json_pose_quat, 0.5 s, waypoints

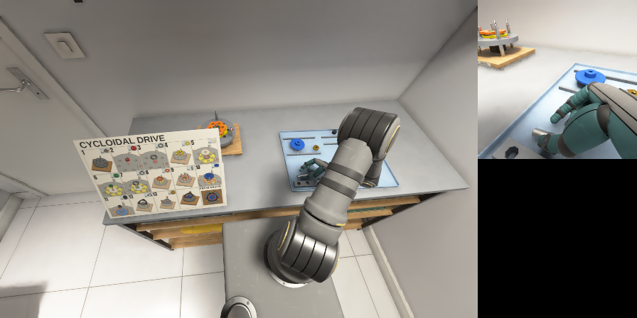R 353 -147 23, -6 71 -71, 100 8 0, 10, tips 13 23 105, 13 56 105, 5 37 63. Base. Head -6 57. Camera 10 151 691, 55 -6 -83, -10 -99 0
{"arm": {"position": [0.353, -0.147, 0.023], "rotation": [0.282, -0.628, -0.677, -0.260], "gripper": 0.010, "thumb": [0.013, 0.023, 0.105], "index": [0.013, 0.056, 0.105], "middle": [0.005, 0.037, 0.063]}, "base": [0.000, 0.000, 0.000], "head": [-0.103, 0.987]}

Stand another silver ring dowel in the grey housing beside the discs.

{"arm": {"position": [0.354, -0.147, 0.015], "rotation": [0.281, -0.629, -0.677, -0.260], "middle": [0.005, 0.037, 0.062]}, "base": [0.000, 0.001, 0.000]}
